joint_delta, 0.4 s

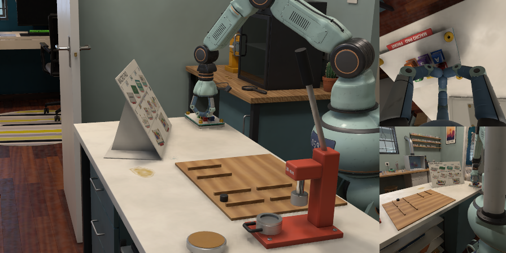R joints 52 48 88 8 41 -100, 321 -453 38, -1 0 -100, 75 67 0, 2, tips 0 -9 132, 8 5 132, -8 4 132. Torso joints 285. Base. Camera 1094 1587 590, -32 -91 -26, -95 32 2

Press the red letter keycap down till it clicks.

R499507497501496508504t500498501i501501501m498501501
